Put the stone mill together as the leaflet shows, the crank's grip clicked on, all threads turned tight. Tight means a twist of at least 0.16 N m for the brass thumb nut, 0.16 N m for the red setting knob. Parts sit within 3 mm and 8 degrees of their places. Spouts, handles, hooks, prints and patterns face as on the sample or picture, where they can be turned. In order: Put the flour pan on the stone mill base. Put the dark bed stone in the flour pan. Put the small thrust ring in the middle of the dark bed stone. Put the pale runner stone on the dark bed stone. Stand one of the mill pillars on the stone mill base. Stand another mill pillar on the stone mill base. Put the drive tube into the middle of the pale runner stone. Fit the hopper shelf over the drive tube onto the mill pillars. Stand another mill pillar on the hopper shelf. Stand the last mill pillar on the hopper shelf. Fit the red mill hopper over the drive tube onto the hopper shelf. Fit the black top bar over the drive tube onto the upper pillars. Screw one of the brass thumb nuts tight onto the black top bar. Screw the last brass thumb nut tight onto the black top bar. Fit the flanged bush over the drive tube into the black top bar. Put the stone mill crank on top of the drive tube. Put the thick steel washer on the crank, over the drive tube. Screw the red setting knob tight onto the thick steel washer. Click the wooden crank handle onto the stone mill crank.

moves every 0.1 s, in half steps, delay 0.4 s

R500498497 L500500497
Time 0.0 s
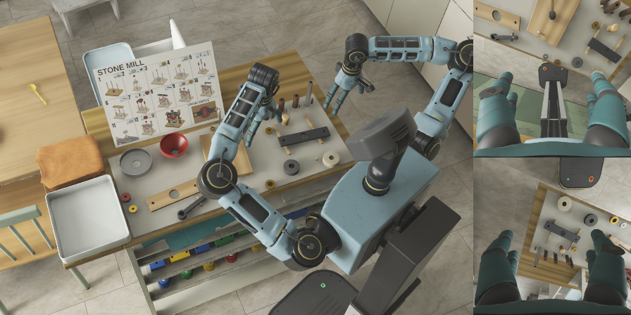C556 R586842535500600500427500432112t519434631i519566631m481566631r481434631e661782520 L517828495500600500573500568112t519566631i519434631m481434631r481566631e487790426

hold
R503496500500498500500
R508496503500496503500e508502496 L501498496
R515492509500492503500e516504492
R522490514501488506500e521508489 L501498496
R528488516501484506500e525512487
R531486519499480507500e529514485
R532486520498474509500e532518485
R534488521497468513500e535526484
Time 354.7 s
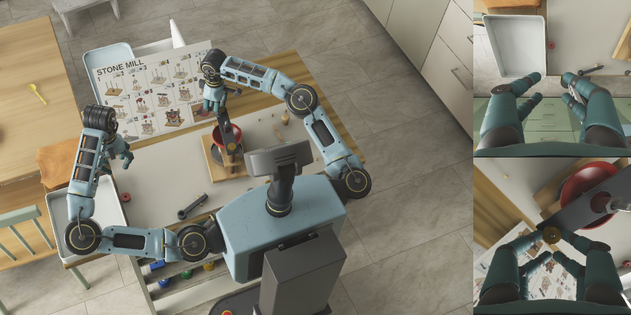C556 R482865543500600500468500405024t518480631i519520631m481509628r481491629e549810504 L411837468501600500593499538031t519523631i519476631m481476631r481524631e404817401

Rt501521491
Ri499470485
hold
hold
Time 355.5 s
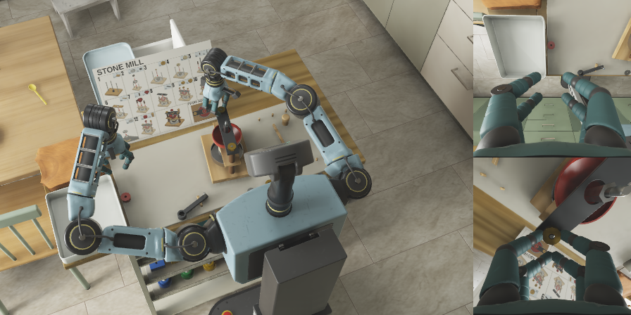C556 R482865544500600500450500413020t519482630i519518630m481505627r481495627e549810504 L411837468501600500593499538031t519523631i519476631m481476631r481524631e404817400

R507498504500546500500
R508498502500538500500
R506498500502524501500
hold
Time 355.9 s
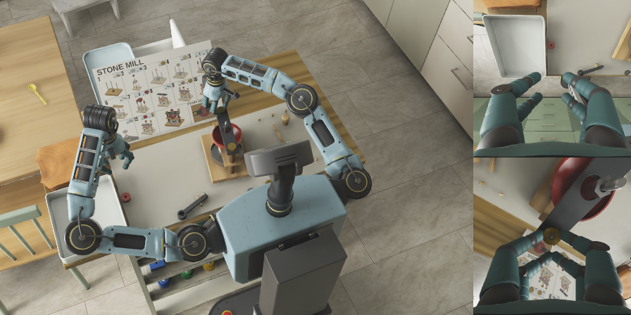C556 R483865544500600500436500423019t519482630i519518630m481505627r481495627e549810504 L411837468501600500593499538031t519523631i519476631m481476631r481524631e404817400

hold
R505498497500502500500
hold
Rt500515494i499477490m500486492r500514492
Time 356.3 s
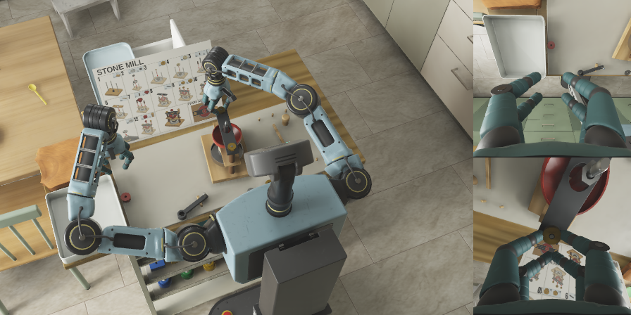C556 R483865545500600500424500435019t518482630i519518630m481505627r481495627e550810504 L411837468501600500593499538031t519523631i519476631m481476631r481524631e404817400

Rt500505499i500492498m500495498r500505498
Rt500499500i500501500m500501500r500499500
Rt500497500i500503500m500503500r500497500
Rt500495500i500505500m500505500r500495500
R502500499t501493500i500506500m500513502r500487502
Rt501495500m500514503r500486503
Rt500499501i500502500m500512503r500488503
Rm500508502r500492502
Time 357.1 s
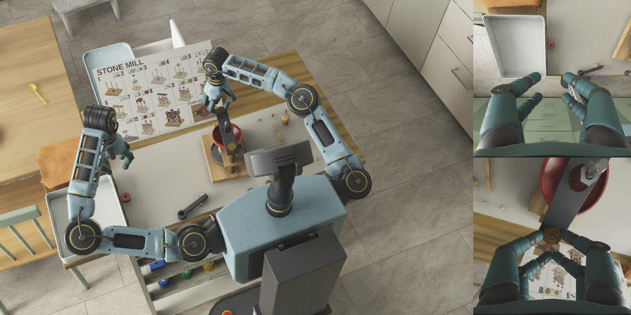C556 R484865545500600500423500436025t518479630i519521631m481508627r481492627e550810504 L411837468501600500593499538031t519523631i519476631m481476631r481524631e404817401

hold
hold
R505492497 L514502496500498500500
R505486497m500501500e493492494 L529508494500496500500
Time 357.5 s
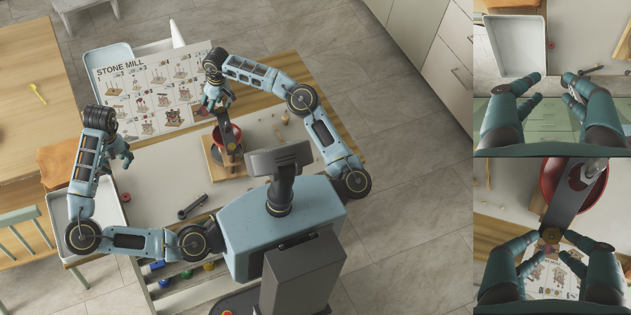C556 R483865545500600500423500436035t519474631i519525631m481521630r481479630e549810504 L411837468501600500593499538031t519523631i519476631m481476631r481524631e404817401

R511476497500492500500r500499500 L558518488500492500500
R522468496500484500500 L584528484500490500500
R543466494500466500500 L611536479500486500500
R561466493500452500500 L628542476500484500500
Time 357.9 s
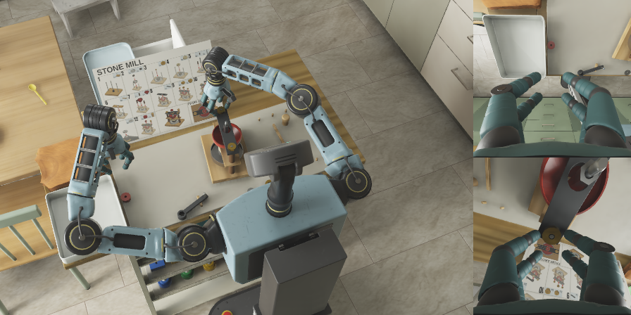C556 R484865545500600500423500436034t518475631i519525631m481524631r481476631e549809504 L412838468501600500592499538031t519523631i519476631m481476631r481524631e404818400

R578470492500438500500 L637546477500482500500
R586474491500428500500 L640548480499482498500e503484526
R591478490498424499500 L638546492499482498500e506470548
R593478490498422499500 L638544506499480498500
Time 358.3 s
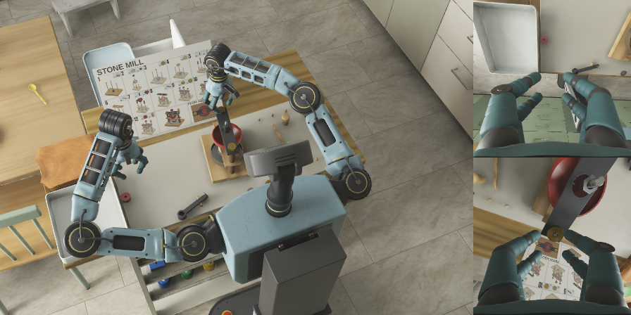C556 R487860544500600500432500427034t518475631i519525631m481524631r481475631e556804505 L426843466500600501590500544031t519523631i519476631m481476631r481524631e403818399

R593478490498422499500 L634542526499480498500
R592478492500420500500 L633540544501482498500
R593480490500420500500 L634538555501482498500e551456630
R593478490501422498500 L634536561501482498500e566460633
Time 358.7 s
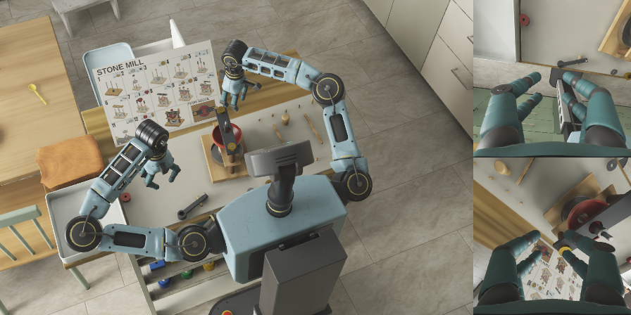C556 R502855543500600501468500405034t518475631i519525631m481524631r481475631e572800507 L449851463499600500585500553031t519523631i519476631m481476631r481524631e404814407

R593478490499422498500 L632536561501480498500e580466629
R593478490499422498500 L631538563501482498500e590476623
R591478490499420498500 L630542560502482499500
R591478490499422498500 L627546555503482497500
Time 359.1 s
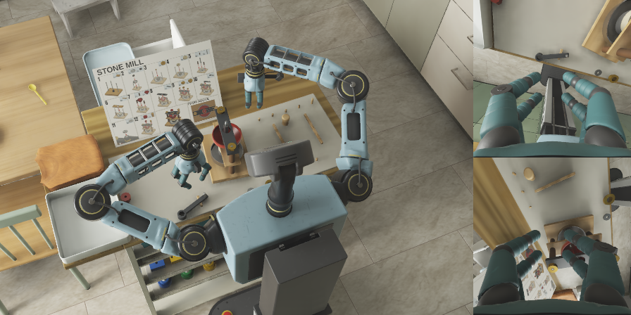C556 R517852542499600501515501401034t518475631i519525631m481524631r481475631e589800507 L471858471499600500578501562031t519523631i519476631m481476631r481524631e412806429

R591478490501422498500 L623558548503480497500
R589478489500422500500e568516477 L618570540502480499500
R589478489500422500500e567516472 L612584530502482499500
R589478487499422498500 L608592524502482499500
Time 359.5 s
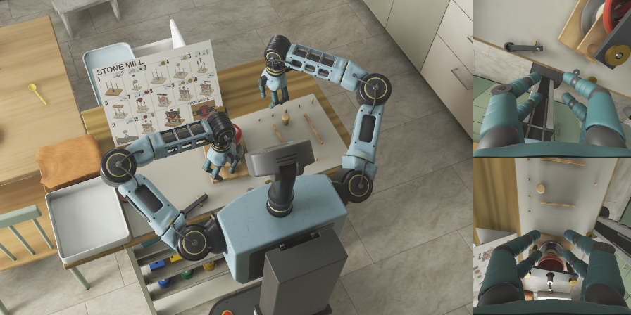C556 R533848541499600500558501419034t518475631i519525631m481524631r481475631e603802505 L493865482499600499571502571031t519523631i519476631m481476631r481524631e429803449

R588478487499420498500 L599592519503484497500
R587478489499420498500 L585582515502484499500
R587478489501422498500 L564562511502488499500
R586478491501422498500 L544542507502492499500
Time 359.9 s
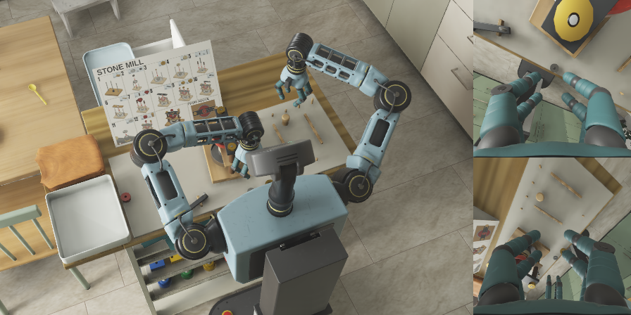C556 R547845540499600501586501448034t518475631i519525631m481524631r481475631e612804501 L511875488499600499563502577031t519523631i519476631m481476631r481524631e442806460

R579480488501428498500 L523522501
R570480490501436498500 L509508498
R550486492500452500500
R533490493498468499500
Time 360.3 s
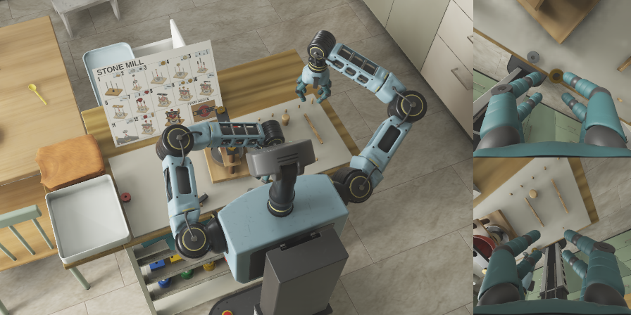C556 R564841538499600500600501499034t518475631i519525631m481524631r481475631e625811495 L527890492499600499556501583031t519523631i519476631m481476631r481524631e459814468

R518494495499484498500
hold
R501498498501498498500
hold
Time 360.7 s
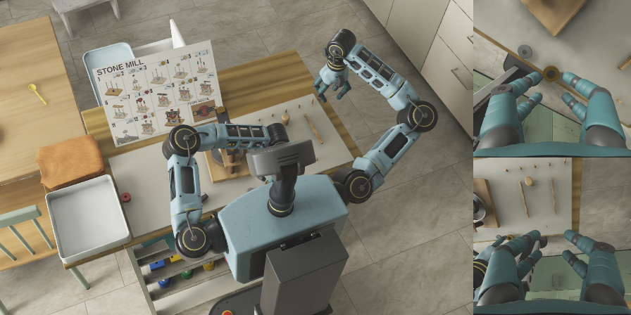C556 R575838537499600501595501532034t518475631i519525631m481524631r481475631e629814491 L529892492499600500555500584031t519523631i519476631m481476631r481524631e460814469

hold
hold
hold
hold
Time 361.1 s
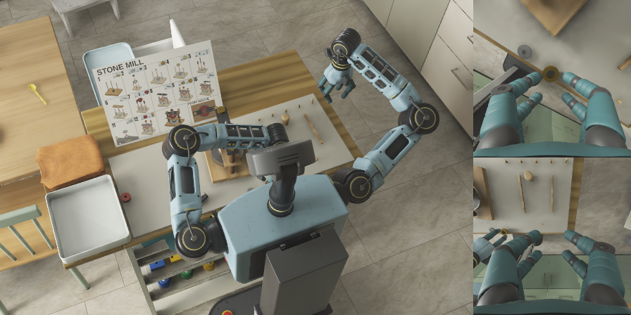C556 R578838537500600500592500539034t518475631i519525631m481524631r481475631e630814491 L529892492500600500555500584031t519523631i519476631m481476631r481524631e460814468

R495498496 L497500497
R493498496
hold
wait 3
L499504498
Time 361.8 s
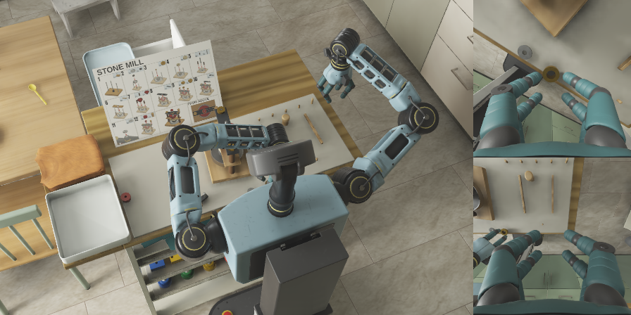C556 R577838537500600500592500539034t518475631i519525631m481524631r481475631e630814491 L529892492500600500555500584031t519523631i519476631m481476631r481524631e460814468

L497512497
L497524497
L495536496
L495544496
L495544496501498498500
L497538497
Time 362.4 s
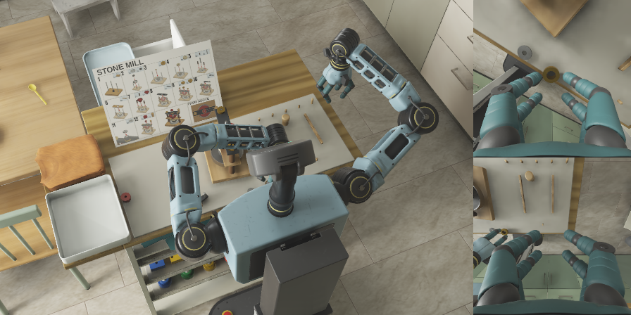C556 R577838537500600500592500539034t518475631i519525631m481524631r481475631e630814491 L529894492500600500555500584031t519523631i519476631m481476631r481524631e460815469

L497528497
L499520498
L499512498
hold
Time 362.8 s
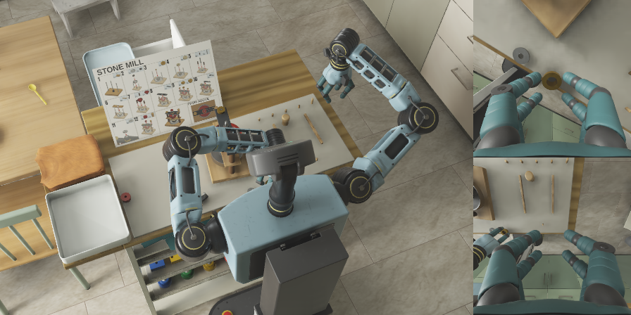C556 R577838537500600500592500539034t518475631i519525631m481524631r481475631e630814491 L528901492500600500554500584031t519523631i519476631m481476631r481524631e461819470

hold
hold
Lt500494500i500505500m500504501r500496501
hold
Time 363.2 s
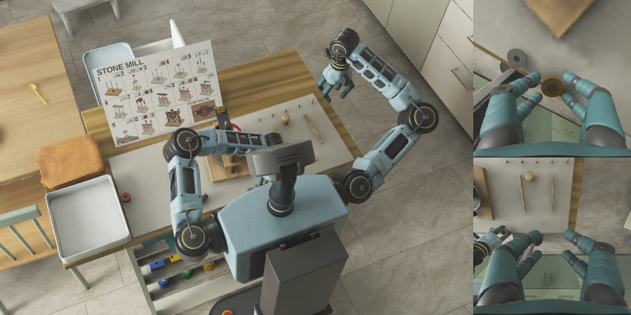C556 R577838537500600500592500539034t518475631i519525631m481524631r481475631e630814491 L528904492500600500554500584031t519523631i519476631m481476631r481524631e461820470

Lt500494500i500505500m500504500r500495500
Lt500494500i500505500m500506500r500494500
Lt500494500i500505500m500506500r500494500
Lt500494500i500505500r500494500
Lt500494500i500505500m500506500r500494500
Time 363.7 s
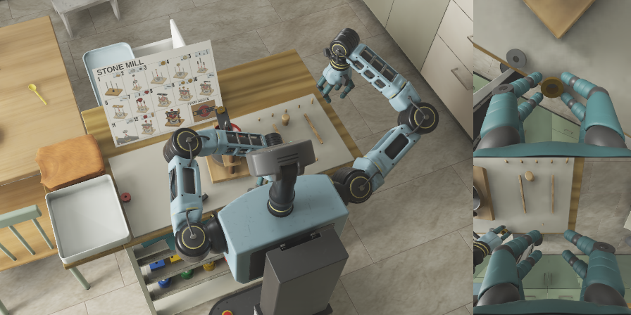C556 R577838537500600500592500539034t518475631i519525631m481524631r481475631e630814491 L528905492500600500554500584023t519518631i519480631m481479631r481521632e461820470

Lt500498499i500502499m500503499r500497499
Lt500496498i500507497m500508497r500493497
Lt500493497i500512495m500513495r500488495
Lt499492496i500514494m500514494r500487494
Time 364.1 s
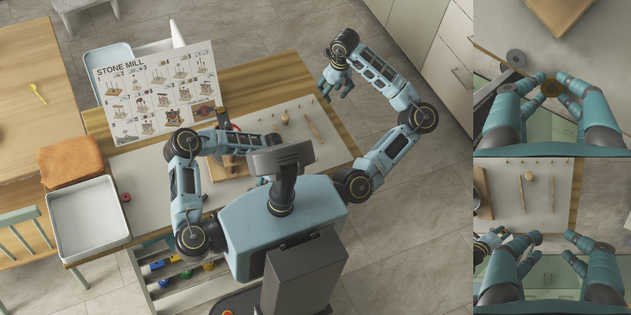C556 R577838537500600500592500539034t518475631i519525631m481524631r481475631e630814491 L528905492500600500554500584012t519512632i519484631m481484632r481516632e461820470

Li500512495
L499498496
L499494496
L499488498
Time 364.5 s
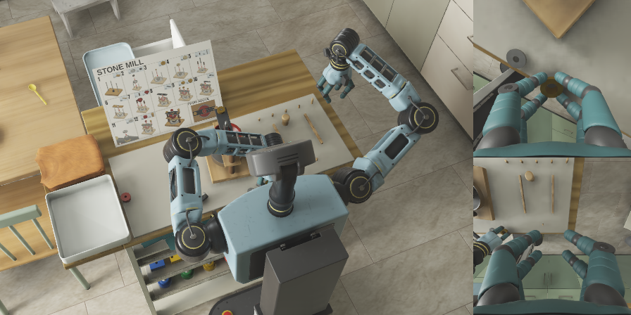C556 R577838537500600500592500539034t518475631i519525631m481524631r481475631e630814491 L528905492500600500554500584009t519511631i519486631m481486631r481514631e461820470

L499478498
L499466498
L499456498
L499456496
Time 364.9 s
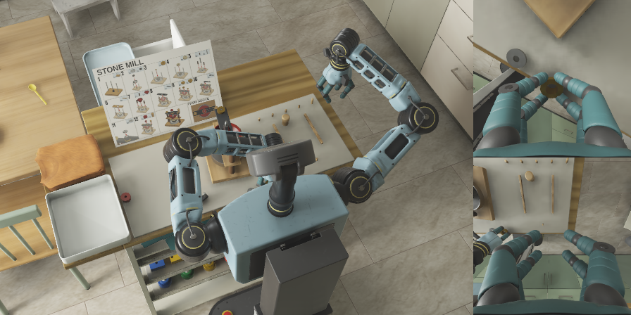C556 R577838537500600500592500539034t518475631i519525631m481524631r481475631e630814491 L528904492500600500554500584008t519510630i519486630m481486631r481514631e461820470

L499462498
L499476498
hold
hold
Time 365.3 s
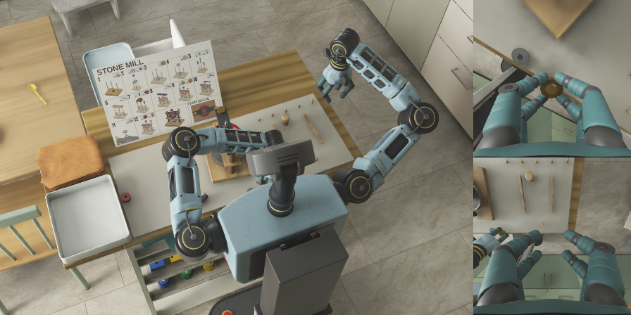C556 R577838537500600500592500539034t518475631i519525631m481524631r481475631e630814491 L528900492500600500554500584008t519510630i519486630m481486631r481514631e460818469

L499498498
hold
hold
L496486501
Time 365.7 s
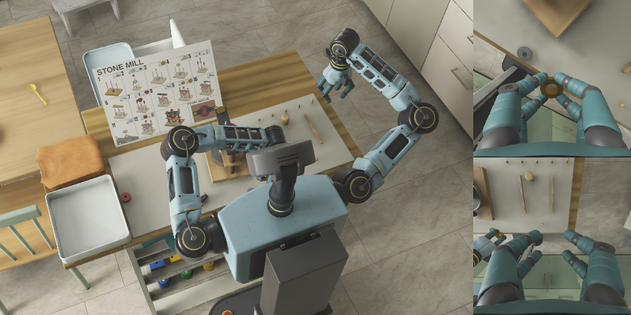C556 R577838537500600500592500539034t518475631i519525631m481524631r481475631e630814491 L528895492500600500554500584008t519510630i519486630m481486631r481514631e459815469

L490470505
L479442513
L471416520
L457392531500498500500
L446380542
L433382555499498502500
